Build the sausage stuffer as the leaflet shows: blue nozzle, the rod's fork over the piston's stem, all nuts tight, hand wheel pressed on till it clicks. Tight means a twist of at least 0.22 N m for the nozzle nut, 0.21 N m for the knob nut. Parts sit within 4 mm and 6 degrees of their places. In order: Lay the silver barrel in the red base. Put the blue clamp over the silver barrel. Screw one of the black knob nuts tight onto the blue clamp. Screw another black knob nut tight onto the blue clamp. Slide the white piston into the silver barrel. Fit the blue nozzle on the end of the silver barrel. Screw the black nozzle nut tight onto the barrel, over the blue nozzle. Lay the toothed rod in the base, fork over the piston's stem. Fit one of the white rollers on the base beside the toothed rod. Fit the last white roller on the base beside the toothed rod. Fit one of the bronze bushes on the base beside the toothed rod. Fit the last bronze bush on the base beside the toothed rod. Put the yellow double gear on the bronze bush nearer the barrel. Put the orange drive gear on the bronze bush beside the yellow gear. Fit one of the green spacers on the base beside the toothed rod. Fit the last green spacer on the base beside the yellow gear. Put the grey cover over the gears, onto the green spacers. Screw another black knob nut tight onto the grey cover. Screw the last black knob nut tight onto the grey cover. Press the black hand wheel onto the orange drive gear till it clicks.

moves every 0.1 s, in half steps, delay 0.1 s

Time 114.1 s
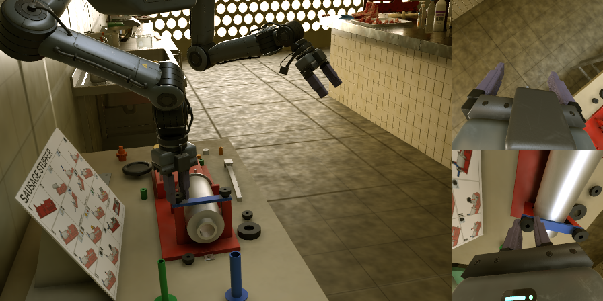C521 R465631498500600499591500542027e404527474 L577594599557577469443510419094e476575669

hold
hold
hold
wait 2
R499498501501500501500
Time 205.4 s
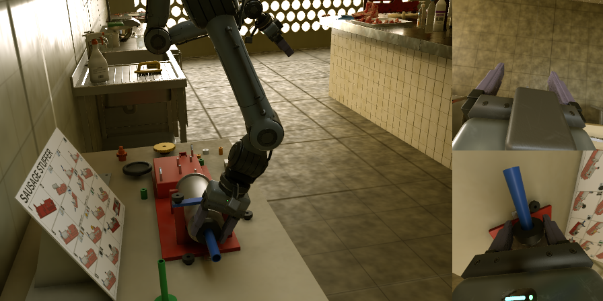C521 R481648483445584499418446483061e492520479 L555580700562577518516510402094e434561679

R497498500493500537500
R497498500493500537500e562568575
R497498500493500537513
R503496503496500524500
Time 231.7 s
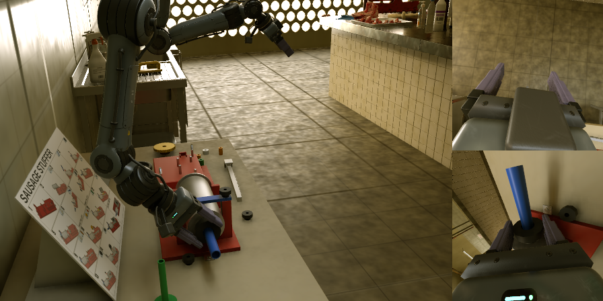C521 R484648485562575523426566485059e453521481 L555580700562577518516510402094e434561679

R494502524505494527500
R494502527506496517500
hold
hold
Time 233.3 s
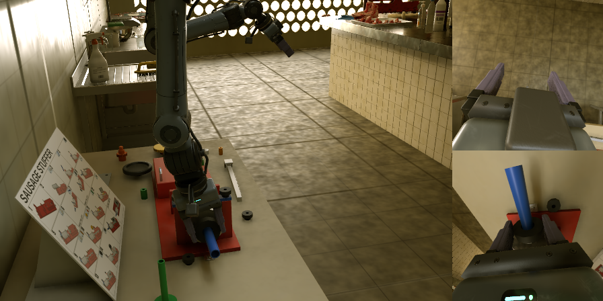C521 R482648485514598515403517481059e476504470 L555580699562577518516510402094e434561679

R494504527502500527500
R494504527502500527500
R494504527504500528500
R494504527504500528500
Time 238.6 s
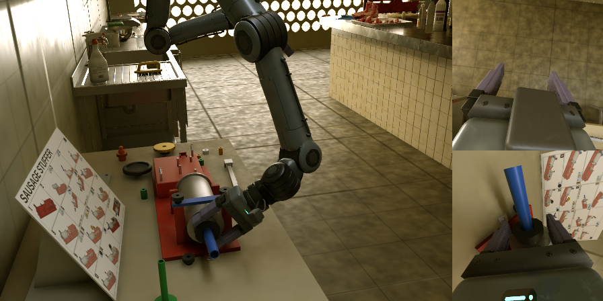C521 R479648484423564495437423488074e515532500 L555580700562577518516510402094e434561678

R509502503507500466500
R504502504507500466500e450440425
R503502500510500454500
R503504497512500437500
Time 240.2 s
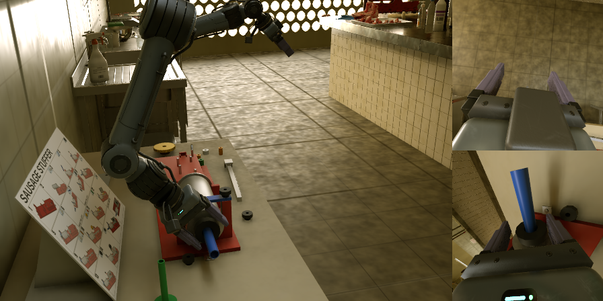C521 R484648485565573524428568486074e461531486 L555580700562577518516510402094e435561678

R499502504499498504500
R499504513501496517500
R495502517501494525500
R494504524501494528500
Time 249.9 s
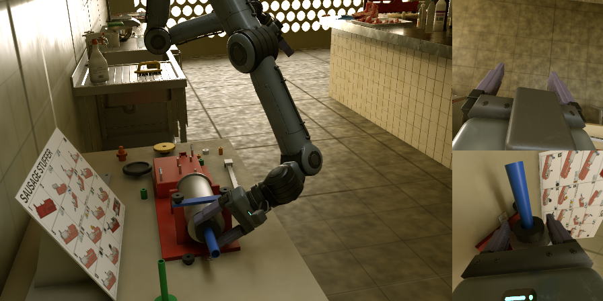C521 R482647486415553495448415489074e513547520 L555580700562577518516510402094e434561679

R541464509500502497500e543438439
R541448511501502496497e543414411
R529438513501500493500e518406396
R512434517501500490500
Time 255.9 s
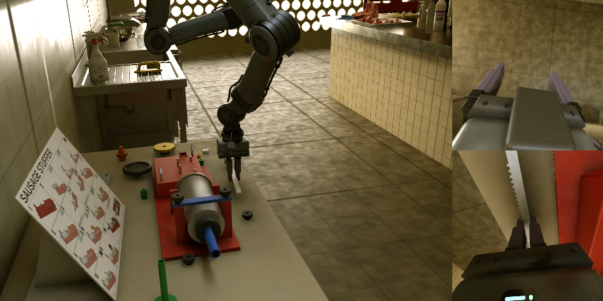C521 R498656584500600500400500492013e526540526 L555580700562577518516510402094e434561679

R462416541513536504500e488492464
R458420548514542505500e479500470
R456426549513546507500e475508477
R460434545513546507500e474510481
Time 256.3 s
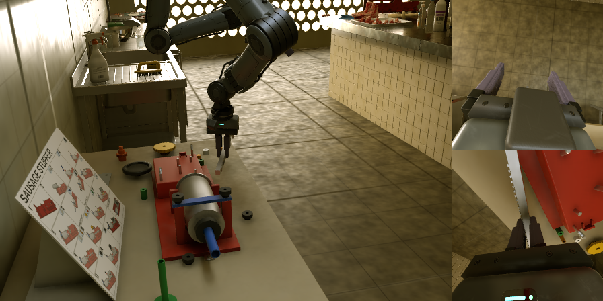C521 R488636595497599511404494528013e522540519 L555580700562577518516510402094e434561679

R464442541513546507500
R467450538511546505500
R470458535509546505500
R474464531509546508500
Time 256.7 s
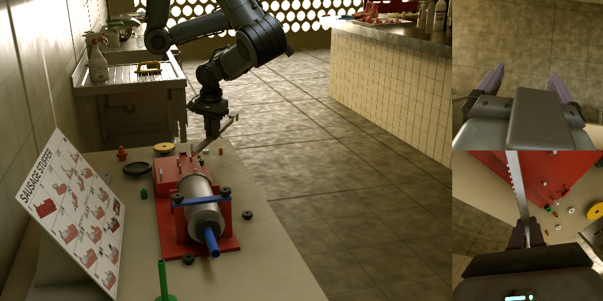C521 R481626603498598520421487559013e514544516 L555580700562577518516510402094e434561678

R478468526509548508500
R481472520507548507500e477508492
R481476518506546505500
R483478515504546507500
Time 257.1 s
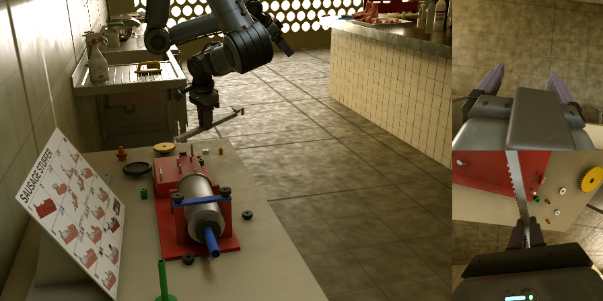C521 R476621607501597524449480583013e508546513 L555580700562577518516510402094e434561678

R486482509503546508500
R489482506503546508500
R492482503503546508500
R491484497502546507500
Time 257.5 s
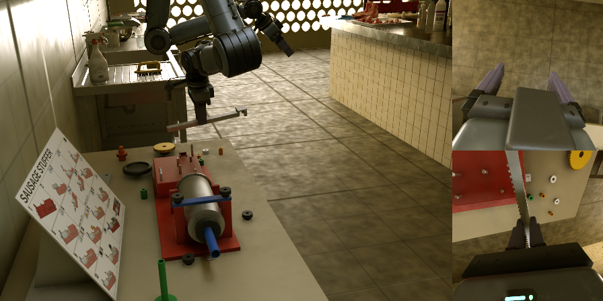C521 R474618608503597525479476595013e502547511 L555580700562577518516510402094e435561678

R493486493500546508500
R493486490499546507500
R493488487497548509500
R494490486497546509500
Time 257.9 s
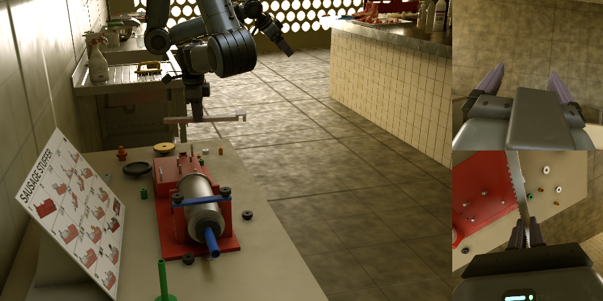C521 R472616606505597522521478595013e499547509 L555580700562577518516510402094e434561679

R491494480497546509500
R492498476496546507500
R494502475495546506500
R491506472493546507500
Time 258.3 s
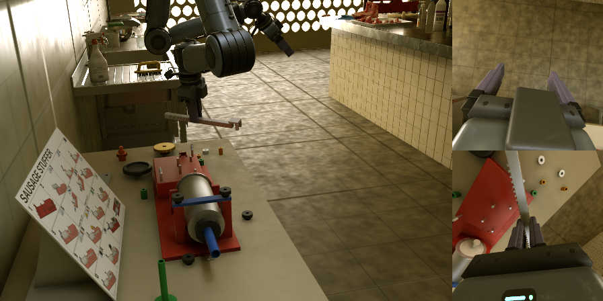C521 R470616601506598517551482584013e499547509 L555580700562577518516510402094e434561679

R492512468493544507500
R489518465493544507500
R489526462492546506500e484496488
R488532464492546506500e468498484
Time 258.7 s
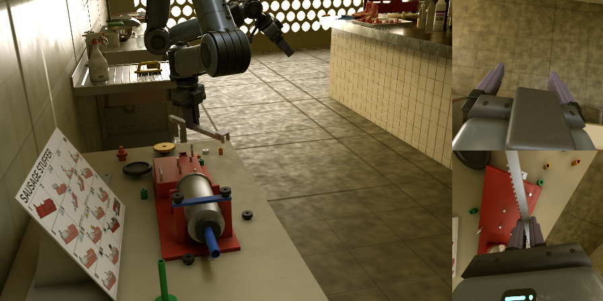C521 R468620593504599510579490561013e495546506 L555580700562577518516510402094e434561679

R487540461492544506500e450498480
R485548458489544506500
R486556459490544505500e409498480
R486560462493540504500e396496488
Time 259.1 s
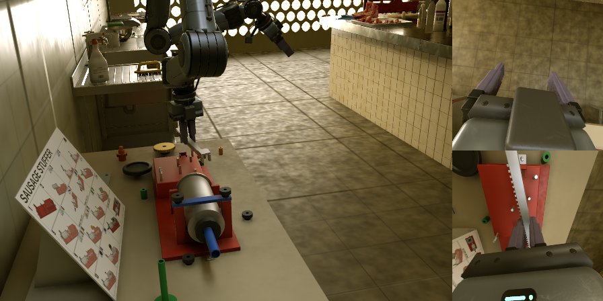C521 R464633584501600502596498527013e478546501 L555580700562577518516510402094e434561678

R488552472494524503500e421498497
R498536487496510502500e452502507
R504516498
hold
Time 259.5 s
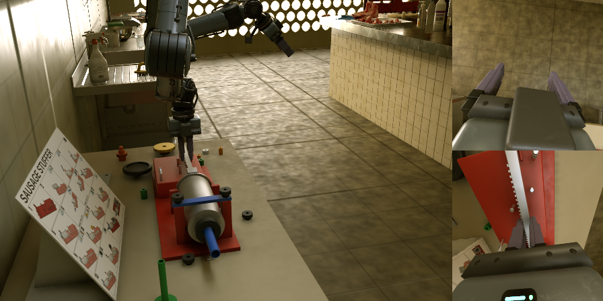C521 R463640581500600500598500519013e465546501 L555580700562577518516510402094e434561679

hold
hold
hold
R499502499
R500508497
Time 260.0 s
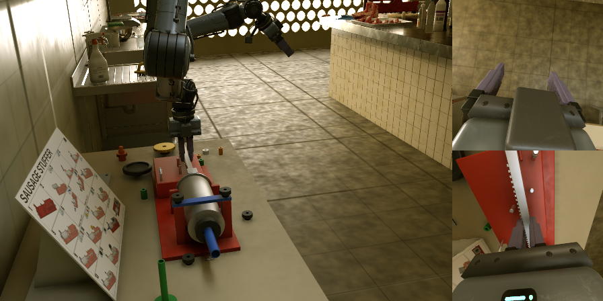C521 R463641581500600500598500520013e465546501 L555580700562577518516510402094e434561679

R499508499
R500508500
R500508500
R501508499
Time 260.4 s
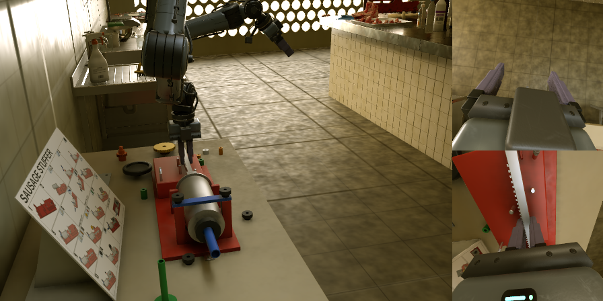C521 R463643581500600500598500520013e464546502 L555580700562577518516510402094e434561679

R500508497
R499508499
R500508500
R501508501
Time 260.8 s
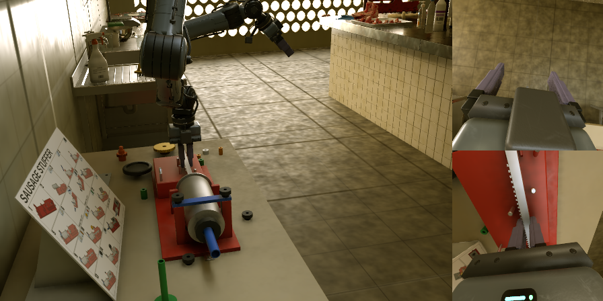C521 R463646581500600500598500520013e463547503 L555580700562577518516510402094e434561679

R500508500
R499506499
R501502499
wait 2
R500496500
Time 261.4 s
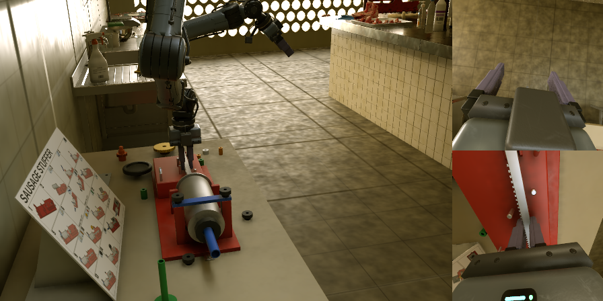C521 R463647581500600500598500520013e462547503 L555580700562577518516510402094e434561679

hold
hold
R500498500
R500500500500500500510
R500500500500500500508
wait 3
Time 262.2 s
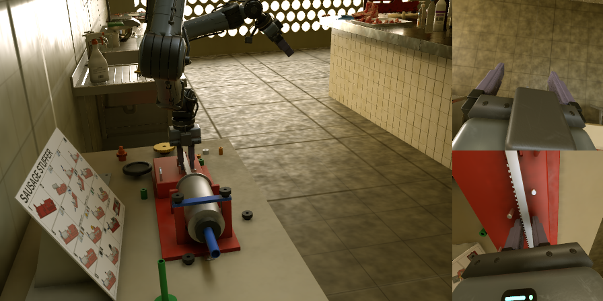C521 R463647581500600500598500520021e462547503 L555580700562577518516510402094e434561679

hold
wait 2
R501490499
R501476499
R500458500
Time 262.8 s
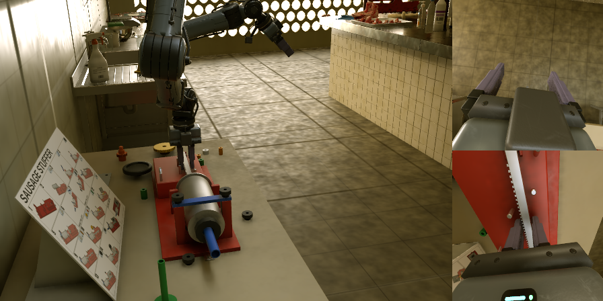C521 R463644581500600500598500519021e463546502 L555580700562577518516510402094e434561679

R499446501
R500450500
R501460499
R500478500
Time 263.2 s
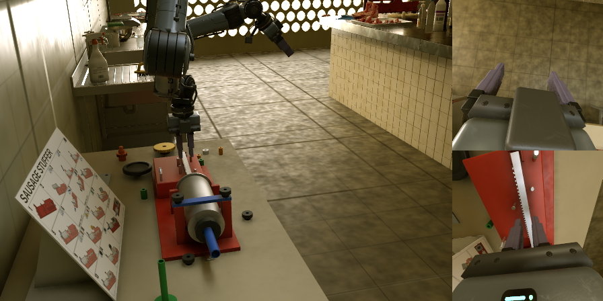C521 R463634581500600500598500520021e467545499 L555580700562577518516510402094e434561679

hold
R500500500
hold
B500501499
B498505490
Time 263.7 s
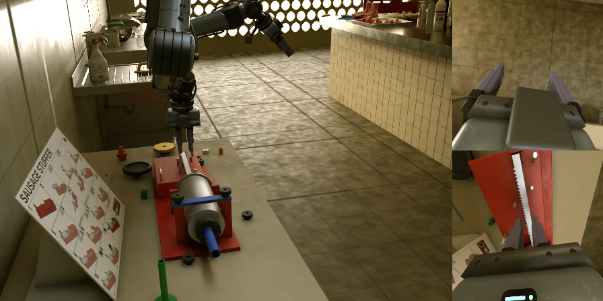C521 R463633581500600500598500520021e467545499 L555580700562577518516510402094e434561679

B494512473
B490521456
B488527445
B487529441
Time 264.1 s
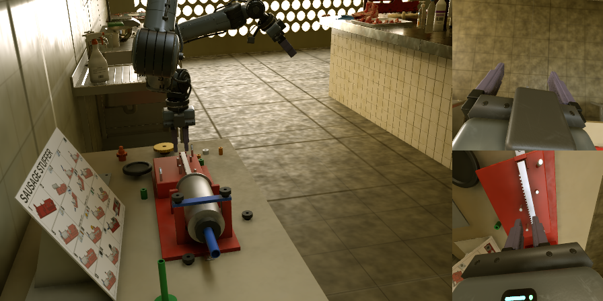C521 R456633585500600500600500510021e449545506 L559580695563577512507510401094e438561688

B488527444
B491522454
B494514471
B497506487
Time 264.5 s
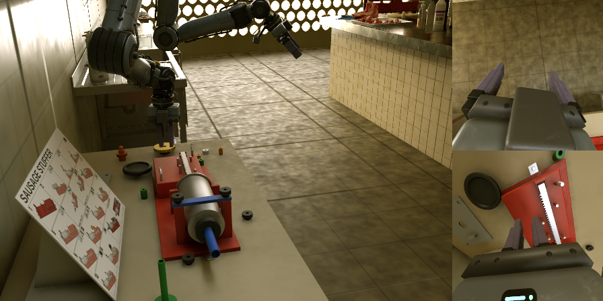C521 R445633596500600500600500494021e429545516 L565580688564577502491510401094e443561698

B496504488
B491510473
B485518456
B481523444
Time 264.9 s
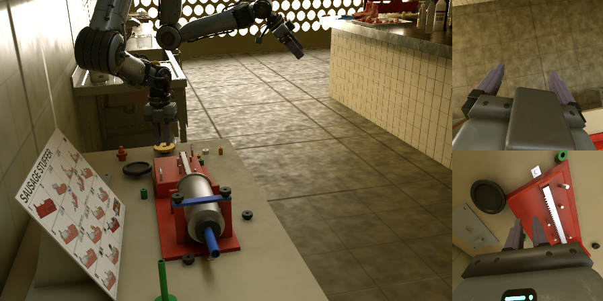C521 R441633599500600500599500488021e416545522 L566580683564577498485510402094e445561703

B480525441
B482523445
B485518456
B491511472
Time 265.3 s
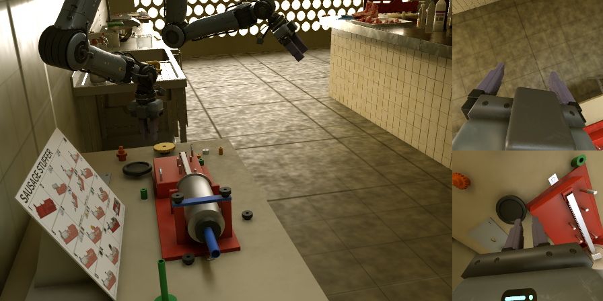C521 R428633613500600500595500470021e393545539 L567580672563577486467510406094e451561712

hold
hold
hold
hold
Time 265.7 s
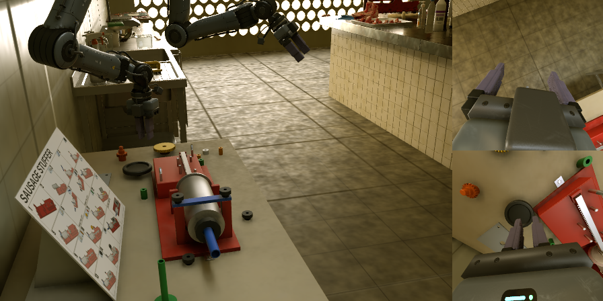C521 R427633613500600500595500468021e391545540 L567580670562577485465510407094e452561712

hold
hold
R516504512500490500500
R536510529500478500504
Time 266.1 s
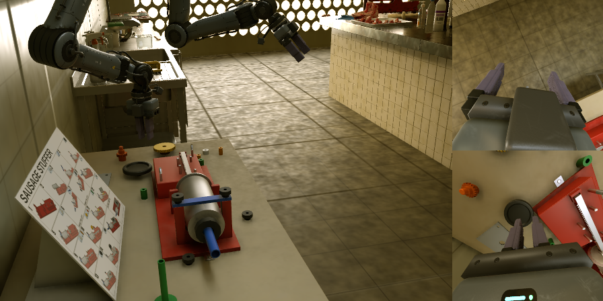C521 R428633614500600500596500471021e392546541 L567580670562577485465510407094e452561712

R558516544500466500500
R571520553500456500507
R575522560500452500500
R578522560500450500510
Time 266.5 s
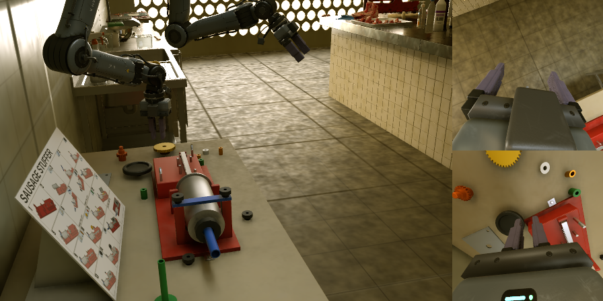C521 R441637624500600500600500497027e400554552 L567580671562577485465510407094e452561712

R578522560500452500500
R577522559501452501500
R575520560501452501500
R575520560501452499505
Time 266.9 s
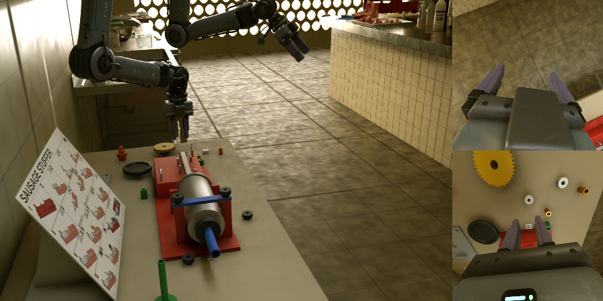C521 R458642637500600500594501534031e410561568 L567580671563577485465510407094e452561712

R577524559501452499500
R571526553500456500500e570508560
R548528537500472500500e554502542
R520526516500488500500e529500522
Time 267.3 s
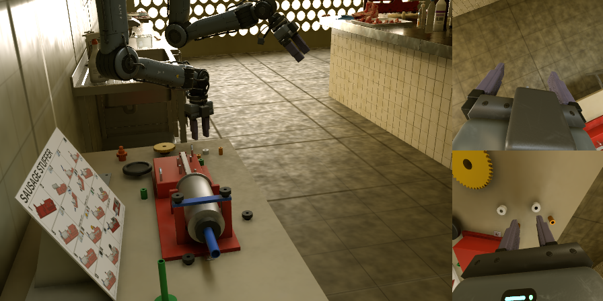C521 R474648650500600499576500565036e425563581 L567580671563577485465510407094e452561713

R502518504501496501500
R500506500
hold
hold
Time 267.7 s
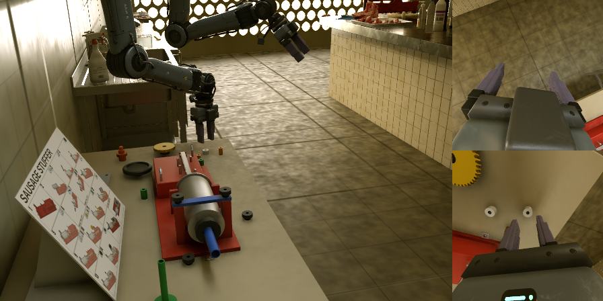C521 R475651650500600500575500566036e426563582 L567580671562577485465510407094e452561712

hold
hold
R499518501
R497536503
R499540504
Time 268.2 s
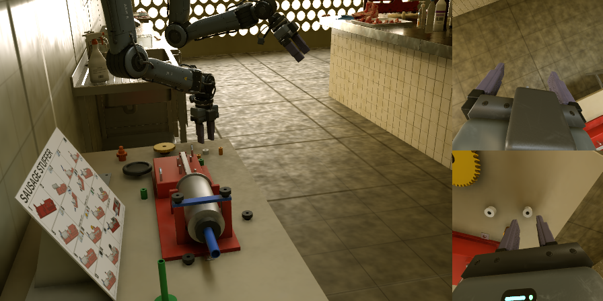C521 R474654651500600500575500566036e427563584 L567580671562577485465510407094e452561712

R500536503
R501530499
R501520499
R500510500
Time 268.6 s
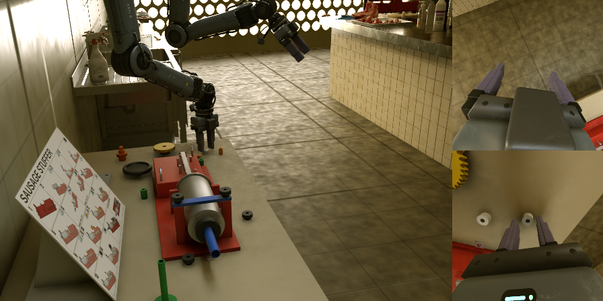C521 R474661651500600500575500566036e429562586 L567580671562577485465510407094e452561712

hold
hold
R500500500500500500473
hold
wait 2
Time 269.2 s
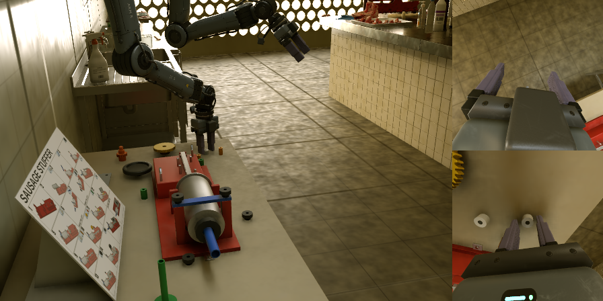C521 R474662651500600500575500566030e429562587 L567580671562577485465510407094e452561712

hold
hold
hold
hold
R500484500
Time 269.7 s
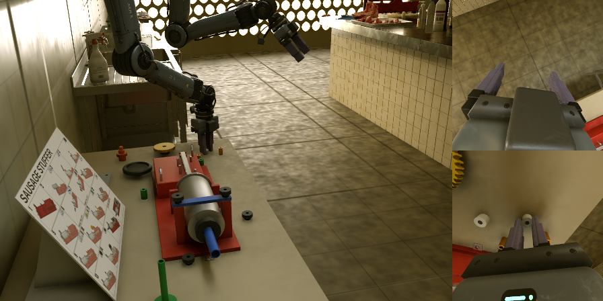C521 R474662651500600500575500566021e429562587 L567580671562577485465510407094e452561712

R499464499500498500500
R498440493500490500500
R500420489500480500500
R498410482500472500500
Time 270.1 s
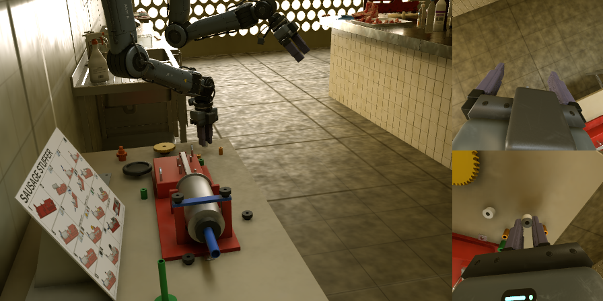C521 R474646649500600500568500574021e425563581 L567580671562577485465510407094e452561712

R495410476500466500500
R493420466499464501500
R493432455499464501500
R491448442500464500500
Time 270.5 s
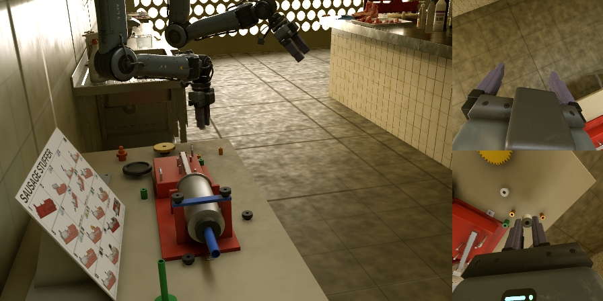C521 R473631642500600501549499587021e417562574 L567580671562577485465510407094e452561712

R488464428499462499500
R485482417497462500500
R484492409499464501500
R483498404500464500500
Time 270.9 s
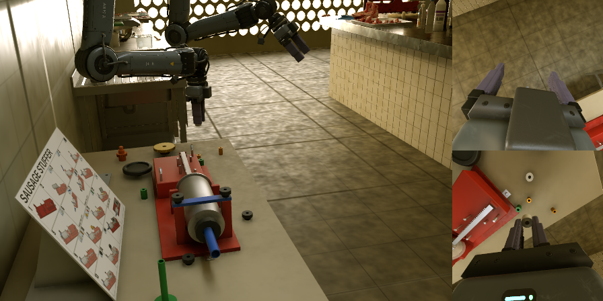C521 R470626622500600500519500598021e404559567 L567580671562577485465510407094e452561712

R483502401500464500500
R486506404499464501500e454484490
R486514413499464501500e473486482
R489538427499466499500e501486446
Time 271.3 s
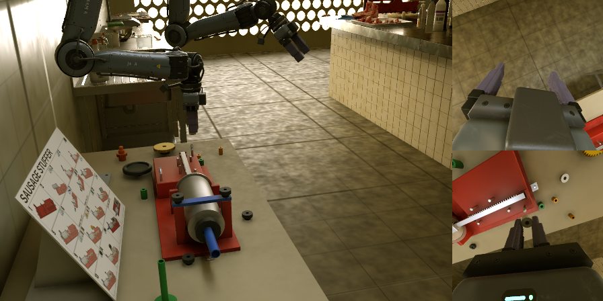C521 R467627604500600500494500600021e393555563 L567580671562577485465510407094e452561712

R491558445500472500500e523486423
R496552466500484500500e532488437
R500538489500494500500
R499520501
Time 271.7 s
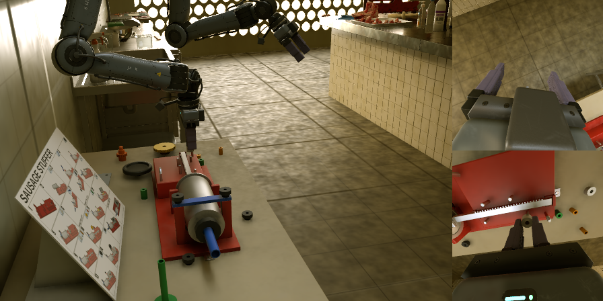C521 R466639596500600500480500598021e399553550 L567580671563577485465510407094e452561712

hold
hold
R500500500
R500506500
R503510500
